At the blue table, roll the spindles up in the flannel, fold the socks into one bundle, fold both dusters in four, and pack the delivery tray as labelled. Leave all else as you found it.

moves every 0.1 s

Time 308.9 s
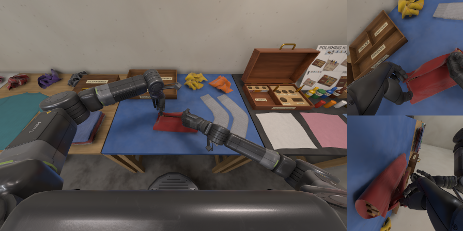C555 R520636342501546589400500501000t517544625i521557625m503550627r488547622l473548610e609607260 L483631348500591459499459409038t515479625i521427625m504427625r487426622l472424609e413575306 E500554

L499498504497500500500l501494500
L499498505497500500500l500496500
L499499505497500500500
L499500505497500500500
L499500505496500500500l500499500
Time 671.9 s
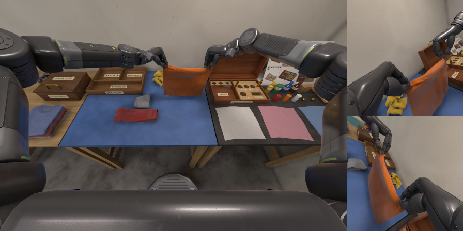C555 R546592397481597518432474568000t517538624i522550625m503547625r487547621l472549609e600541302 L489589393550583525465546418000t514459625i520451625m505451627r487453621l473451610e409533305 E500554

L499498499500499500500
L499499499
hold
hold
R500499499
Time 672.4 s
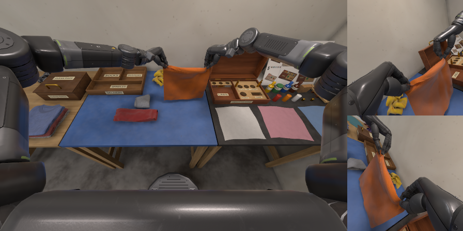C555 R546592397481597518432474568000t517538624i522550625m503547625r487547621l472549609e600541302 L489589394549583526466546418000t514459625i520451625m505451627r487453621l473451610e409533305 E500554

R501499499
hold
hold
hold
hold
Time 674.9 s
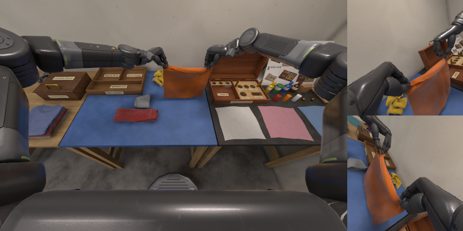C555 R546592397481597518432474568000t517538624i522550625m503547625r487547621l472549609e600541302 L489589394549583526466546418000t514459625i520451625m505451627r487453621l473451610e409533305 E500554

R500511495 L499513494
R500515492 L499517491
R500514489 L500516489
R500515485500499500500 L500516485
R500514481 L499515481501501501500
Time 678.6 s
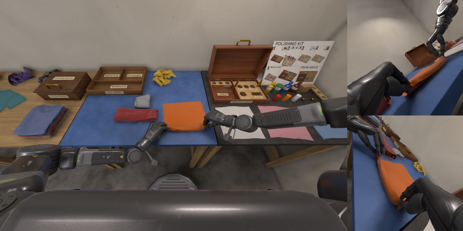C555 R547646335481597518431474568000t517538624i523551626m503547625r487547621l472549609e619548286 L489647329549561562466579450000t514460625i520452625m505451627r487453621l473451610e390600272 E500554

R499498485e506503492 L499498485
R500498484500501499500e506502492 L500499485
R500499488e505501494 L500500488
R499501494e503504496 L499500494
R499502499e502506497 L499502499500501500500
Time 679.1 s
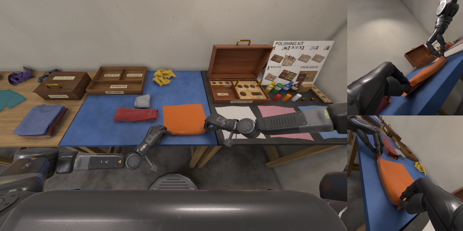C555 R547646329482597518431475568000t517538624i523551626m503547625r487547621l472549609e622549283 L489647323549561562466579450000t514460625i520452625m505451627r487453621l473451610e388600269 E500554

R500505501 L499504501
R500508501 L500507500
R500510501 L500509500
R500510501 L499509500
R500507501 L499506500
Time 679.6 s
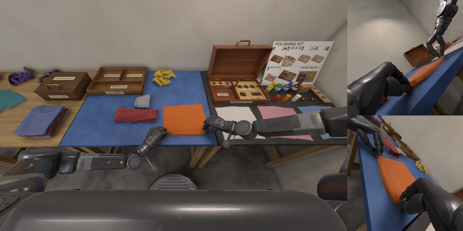C555 R547650330482597518431475568000t517538624i523551626m503547625r487547621l472549609e622554283 L489651323549561562465579450000t514460625i520452625m505451627r487453621l473451610e390602269 E500554

hold
hold
L500499499
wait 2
L499499500
R499499501
hold
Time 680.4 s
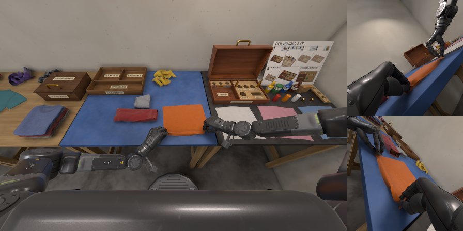C555 R547652330482597518431475568000t517538624i523551626m503547625r487547621l472549609e621555283 L489652323549561562465579450000t514460625i520452625m505451627r487453621l473451610e390602269 E500554

hold
hold
R500499504 L500499503
R500500508 L500499506
R500500511500500501500 L500499508501499500500
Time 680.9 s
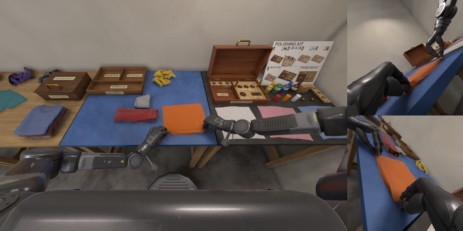C555 R547652332482597518431475568000t517538624i523551626m503547625r487547621l472549609e621555284 L489652325549561562465579450000t514460625i520452625m505451627r487453621l473451610e390602270 E500554

R500500511 L499499508
R500499511 L499499508
R500499509 L500499507
R500499506 L500500504
hold
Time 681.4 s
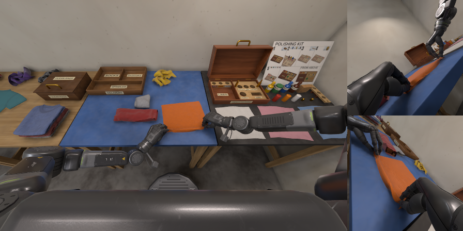C555 R547652337481597518432474568000t517538624i523551626m503547625r487547621l472549609e620557285 L489652329549561563466580450000t514460625i520452625m505451627r487453621l473451610e392602271 E500554

L499499500
hold
Ri497488495 Lt503477491i500512495l500499500
Rt500511495i498495498m501502499r500506501l499505501 Lt503487494i501504498m500501497r500494501l499495500
Rt499496499i499510501m501511501r499514501l498516501 Lt501504498i500489501m499488499r500488501l498486501
Rt499486500i500519500m499525502r499520501l499523500 Lt500517500i499480502m499478501r500478501l499479501
Rt498482501i500518499m501521500r500514500l501518500 Lt501519500i500479501m500482500r500484500l500484500
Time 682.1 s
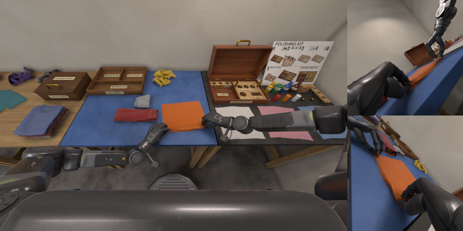C555 R547652337481597518432474568008t516536623i521558626m503557626r486559622l471563610e620557285 L489652329549561563466580450006t515463624i522444626m504440626r487441622l471439611e391602271 E500554

Rt499486501i500513499r501508499l501509499 Li499483499m500488499r501491499l501492499
Rt500494501m501504499r501506499l501504499 Lt500515501i499492499r500494499l501494499
Lt500515501i499497499
Rt500498500 Lt500516501
L500503498499500500500t500517501i500501500r500499500
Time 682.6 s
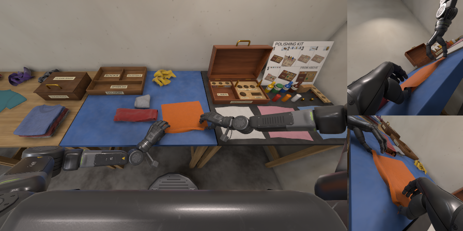C555 R547652337481597518432474568033t515523624i521571625m504571625r487571621l472574609e620557285 L489651329549560563466580451028t516471622i521429625m504428625r487428622l472427609e391602271 E500554

Rt500497500 L500503498t499517502m500501500
Lt499518502
Lt499518502
L499504498t499519502
Lt499520503
Lt499520503
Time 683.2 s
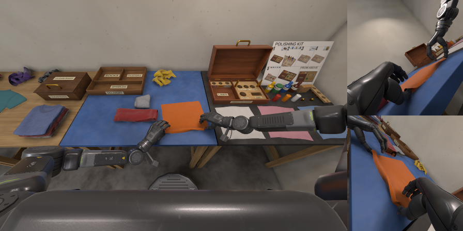C555 R547652337481597518432474568033t515523624i521571625m504571625r487571621l472574609e620557285 L489650329549560563466580450030t515474623i521429625m504429625r487428622l472427609e391602271 E500554

Lt499521502
Rt500498501 Lt500521502
R500500500500499500500
R500497500500495500500 L498505496t500522501
R500494501500491500500 L497504494t499522501
R500488502501489500500 L495501492t499523501
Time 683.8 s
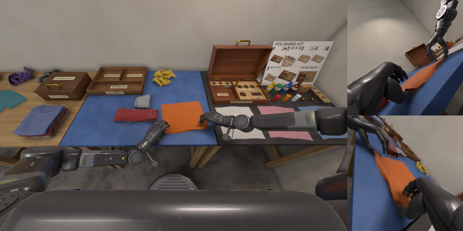C555 R547651337481597517428474565034t515522625i521571625m504571625r487571621l472574609e622558283 L489650329549560563466580450031t516475624i521429625m504429625r487428622l472427609e391602271 E500554

R500483502501488500500t500501499 L493499490
R501481503500488500500 L492497489
R501480504500488500500e506507489 L491495489
R500481505500488500500e503505494 L492493491
R499482506500489500500e500503499 L494492494t499509499
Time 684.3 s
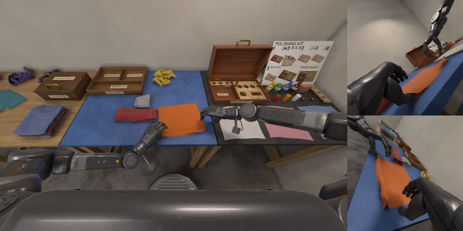C555 R547641339477597513415474545034t515523624i521571625m504571625r487571621l472574609e625562276 L485646324549560563466580450046t515490626i521429625m504429625r487428622l472427609e386599268 E500554

R499486509499494498500 L496491498497497502500t499503499
R499488514498499496500 L499488501494494503500t499497499
R498489520497501495500 L500486503493492504500t500487500
R498490525497502495500 L499484505493492505500t501486500
R498491529498501495500 L499484506493492505500t501488500e501494510
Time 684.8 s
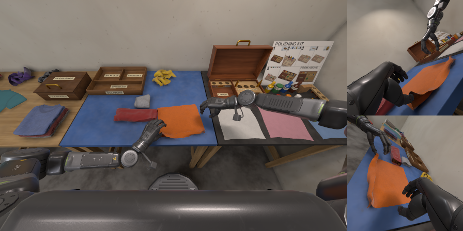C555 R547635347483598508412481543034t515522624i521571625m504571625r487571621l472574609e622558283 L484640325538569561467572439040t514484625i521429625m504429625r487428622l472427609e385597268 E500554

R498491530498501495500 L499484507494492504500
R498491529498502495500 L500486508493493504500
R498492526498502495500e481489522 L501487508493493505500
R498495519498501494500e484489517 L501489508493492505500
R498496512498502495500e488491512 L500492508493492505500
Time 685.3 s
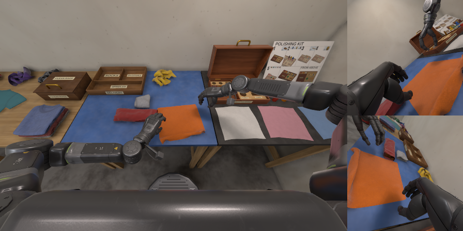C555 R547632361493600504411492545034t515522624i521571625m504571625r487571621l472574609e613554293 L484634329524579556471561426034t515478625i521429625m504429625r487428622l472427609e388595274 E500554

R499498505498506496500e492489508 L501493509492493504500
R499499501499509497500 L501495510492493502500
R499499498499511498500 L502496511491493502500
R498498497499511499500 L501496512491493502500
R498499497499511498500e496488503 L502497513491493502500
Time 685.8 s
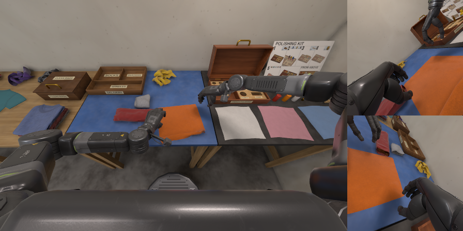C555 R546631362498600501419497559034t515522624i521571625m504571625r487571621l472574609e609546296 L484632334513589545479546414034t515478625i521429625m504429625r487428622l472427609e393594282 E500554

R499500497498511498500 L502498514491493502500
R499500497498512498500e494486503 L502497514491493502500
R498499497499512498500e494488503 L502498512491493502500e514496517
R498499496499511498500e496492502 L501497511491493502500
R498497497499511499500e498495501 L501496511492493502500
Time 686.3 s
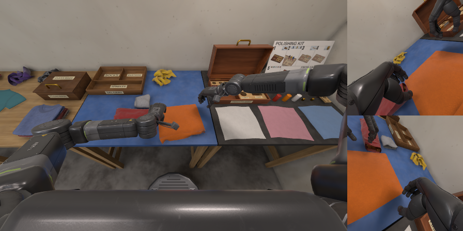C555 R546632361501600499433502574034t515522624i521571625m504571625r487571621l472574609e607540297 L485631341505595530489531405034t515478625i521429625m504429625r487428622l472427609e401591291 E500554

R498501496499512499500e502504499 L501500510492495502500
R498500497500512500500e506511497 L501499509493496501500
R499500496501512500500 L500499508493497500500
R499499497501511500500 L501498507493497500500
R498500496501511501500 L500500507493497500500
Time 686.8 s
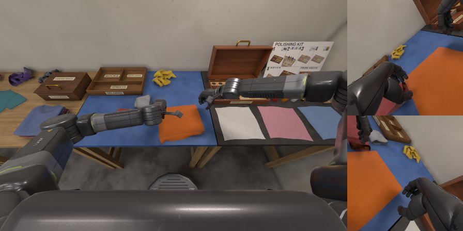C555 R545633360502600498450502587034t515522624i521571625m504571625r487571621l472574609e609545296 L485633346501599516496516401034t515478625i521429625m504429625r487428622l472427609e406590295 E500554

R499499496501511501500 L500500507493497500500
R499499496501511500500 L500500507493497500500
R498500497501511500500 L500500506494496500500
R498500496501511501500 L500500506494496500500
R498500496501511501500 L500501504494497501500
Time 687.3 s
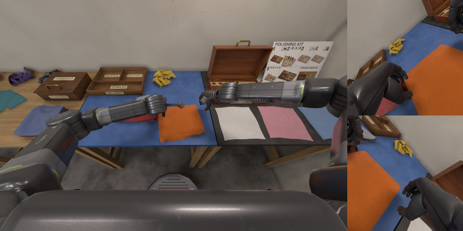C555 R545633359500600500467500595034t515522624i521571625m504571625r487571621l472574609e611550295 L486633349501600505502505400034t515478625i521429625m504429625r487428622l472427609e410589298 E500554

R498499497501507500500 L500500502496499500500
R499499498
L499499499500500500500
L499499499
hold
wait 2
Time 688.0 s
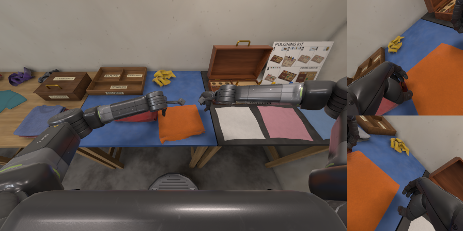C555 R544634358500600501475499597034t515522624i521571625m504571625r487571621l472574609e611551295 L486633350500600500504500400034t515478625i521429625m504429625r487428622l472427609e411589299 E500554

R499499498
hold
hold
hold
R495509491499500500500 L500502495
R491519484 L502505491
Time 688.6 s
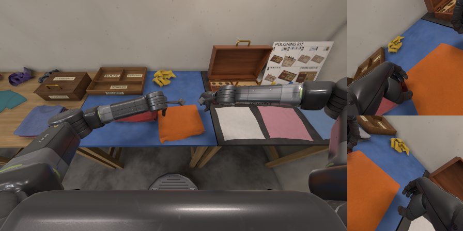C555 R544634357500600501475499597034t515522624i521571625m504571625r487571621l472574609e610552295 L486634350500600500504500400034t515478625i521429625m504429625r487428622l472427609e411589299 E500554

R489523482 L502507490
R490521484 L503506491500500500500
R492519487499500500500 L502507492499500500500
R493517490 L503508492
R495514493e495508504 L502507493
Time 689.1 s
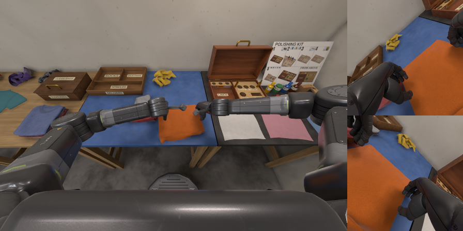C555 R540646350500600499475501597034t515522624i521571625m504571625r487571621l472574609e609560296 L487638345500600499504499400034t515478625i521429625m504429625r487428622l472427609e412592297 E500554

R496513494 L502507494
R497510496 L502508494
R498507497 L502506495
R499505498 L501505496
Le501498501
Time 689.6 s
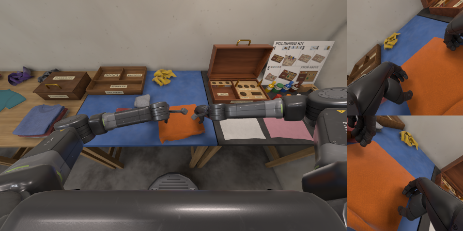C555 R538651347500600499475501597034t515522624i521571625m504571625r487571621l472574609e607563297 L489641342500600499504499400034t515478625i521429625m504429625r487428622l472427609e413594296 E500554

hold
hold
hold
R500500499
R500502499
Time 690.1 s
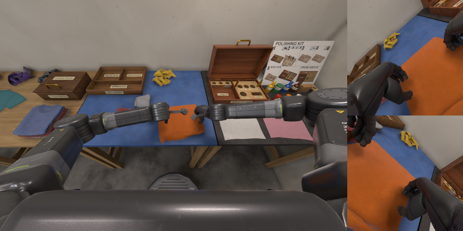C555 R538652347500600499475501597034t515522624i521571625m504571625r487571621l472574609e607563297 L489641342500600499504499400034t515478625i521429625m504429625r487428622l472427609e413593297 E500554

R500503499
R499502499
R499502500500501499500
R499502500
R499502499
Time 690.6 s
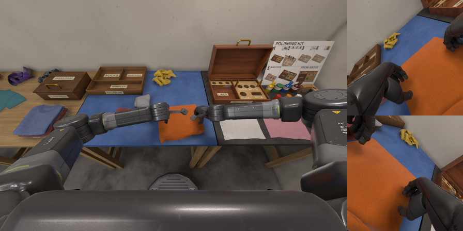C555 R538653348501600499476501597033t515522624i521571625m504570625r487571621l472574609e606564297 L489641342500600499504499400034t515478625i521429625m504429625r487428622l472427609e413593297 E500554

R500503498
R500499499t500502500i500499500r500496500l500495500
Rt501507499i500497500m500499500r500495500l500494500
Rt501509499m500498500
Ri500496500m500497500r500497500
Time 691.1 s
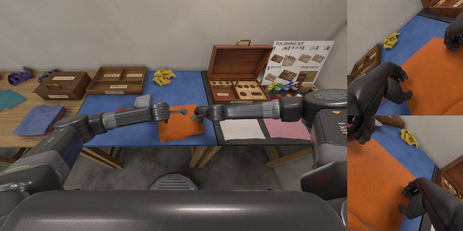C555 R538653348501600499476501597025t516529623i521568625m504569625r487566621l472568609e606564297 L489641342500600499504499400034t515478625i521429625m504429625r487428622l472427609e413593297 E500554

Rt500505499m500497500r500498500l501498500
Rt500504499i500496499m500497499r500497500l500497500
Rt499492501i500504500m500503500r500506500l500505500
Rt499490502m500505501l500507500
Rm500504501
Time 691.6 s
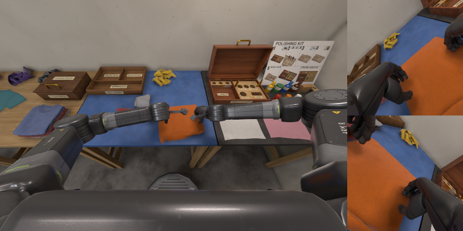C555 R538653348501600499476501597030t515525624i521569625m504570625r487570621l472572609e606564297 L489641342500600499504499400034t515478625i521429625m504429625r487428622l472427609e413593297 E500554

R502499499i500503501m500503501
R505500499t500499500
R507501500
R508501500
R509501500
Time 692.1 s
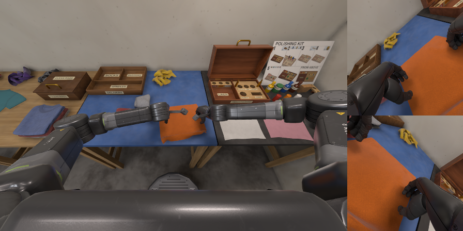C555 R541653348501600499476501597033t515523624i521571626m504571625r487571621l472574609e608564296 L489641343500600499504499400034t515478625i521429625m504429625r487428622l472427609e413593297 E500554

R508501500m500501501
R508501500
R508501499
R509501499
R508500499
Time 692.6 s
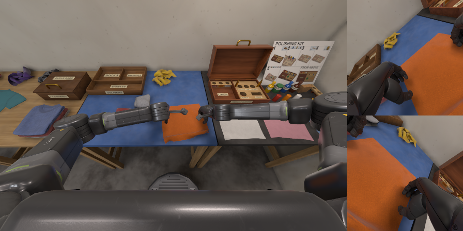C555 R545653349501600499476501597033t515523624i521571626m504571625r487571621l472574609e611563294 L489641343500600499504499400034t515478625i521429625m504429625r487428622l472427609e413593297 E500554

R505500499
Rm499501500
R501501499
R501501499500500500500
hold
hold
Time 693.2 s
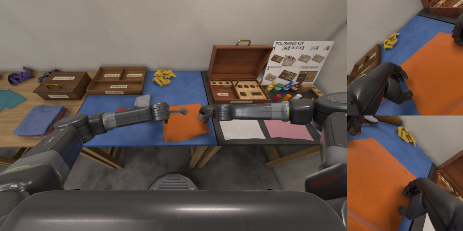C555 R546653349500600499476501597033t515523624i521571626m503571625r487571621l472574609e611563293 L489641343500600499504499400034t515478625i521429625m504429625r487428622l472427609e413593297 E500554

R500498499i500499500 L500505499
R500497499 L500511499
R500496500 L500514499
R499496500m501499500 L500512499
R499497501i500501500 L499511499
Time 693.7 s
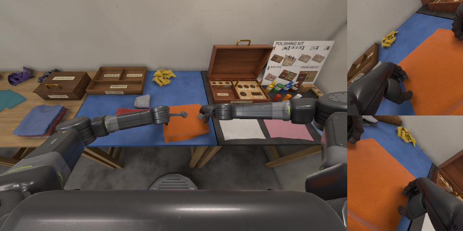C555 R546652349501600499476501597033t515523624i521570626m504572625r487571621l472574609e611562293 L489648342500600499504499400034t515478625i521429625m504429625r487428622l472427609e413595295 E500554

R499498501 L499510499
R499499502 L499509499
R499499502 L500508499
L499505499
hold
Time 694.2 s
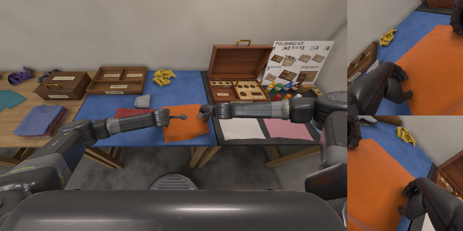C555 R546652350501600499476501597033t515523624i521571626m504571625r487571621l472574609e611562293 L489652342500600499504499400034t515478625i521429625m504429625r487428622l472427609e414598294 E500554

hold
L500499499
hold
R499500499500499500500 L500500500
R499501499 L499501500
R499502499 L499502500
L499502499
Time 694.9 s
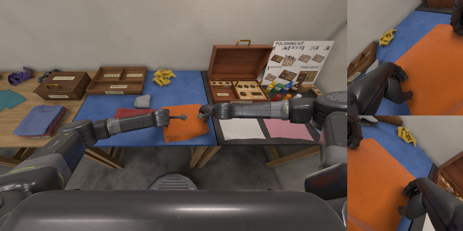C555 R546653350500600499475501597033t515523624i521571626m504571625r487571621l472574609e611563293 L489653343500600499504499400034t515478625i521429625m504429625r487428622l472427609e414598294 E500554

R499500499 L500501499
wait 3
R499500499 L499500499
R499501499m499500500 L499501499t500499499m500499500
R499502499 Li500499500m500499501
R499503499 L499502499
Rm500501500
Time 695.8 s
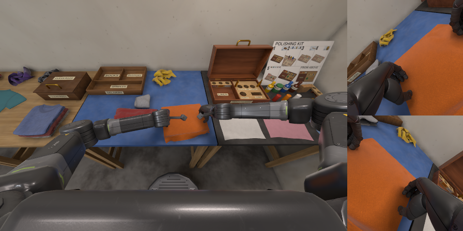C555 R546653350500600499475501597033t515523624i521570625m504570625r487571621l472574609e611563294 L489653343500600499504499400033t515477624i521429625m504429625r487428622l472427609e414598294 E500554

hold
Lt500500501
Rm500502501
Ri501501500
Li501499501
Lt500501500m501498501
L499503499
Rt500505500i500496500m500496500r500496500l500495500 Lt500494500i500505500m500505500r500505500l500505500
L500502499t500494500i500506500
Ri500496500m500496500r500496500l500495500 Li500507500r500505500l500505500
